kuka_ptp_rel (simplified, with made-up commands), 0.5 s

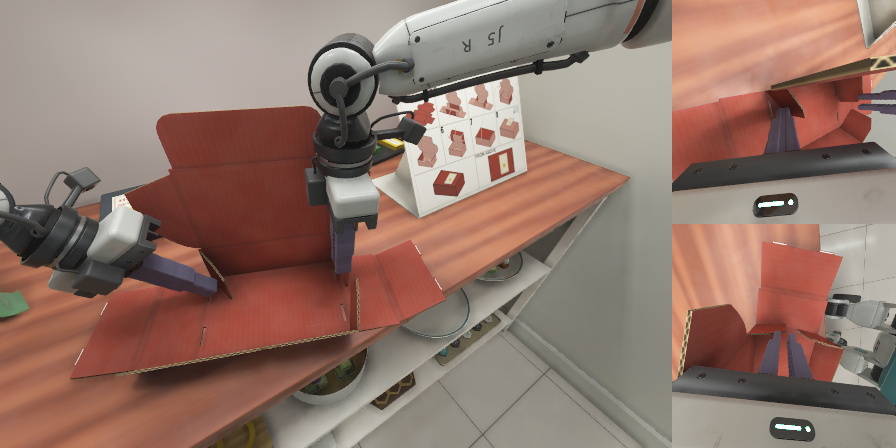R joints 130 26 -122 104 -59 72 -23, 429 -112 77, 3 0 -100, -100 7 -3, 14. L joints 115 50 -120 108 -57 44 -143, 467 99 38, 12 -58 -81, -11 -82 57, 0. Torso joints 255. Base. Camera 149 -23 394, 74 -21 -64, -28 -96 0

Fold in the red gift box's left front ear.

R: PTP_REL {A1 0.07, A2 0.02, A3 0.01, A4 0.09, A5 0.00, A6 0.00, A7 0.06}
R: GRIP(13.5)
L: PTP_REL {A1 3.25, A2 12.81, A3 -0.72, A4 4.43, A5 -0.91, A6 12.61, A7 -0.39}
